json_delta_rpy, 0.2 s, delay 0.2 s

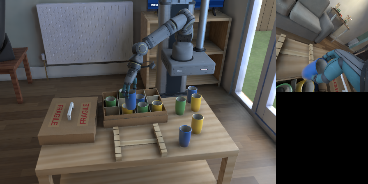R 517 -381 643, 0 1 -100, 77 -63 0, 47, tips 14 9 104, 18 68 105, 3 69 105. Base. Camera 1572 -478 1256, -86 11 -49, 12 99 0

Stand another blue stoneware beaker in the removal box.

{"arm": {"position": {"x": -11.8, "y": -24.9, "z": -4.1}, "rotation": {"roll": 0.2, "pitch": 0.2, "yaw": -0.9}, "grip": 0.40}}
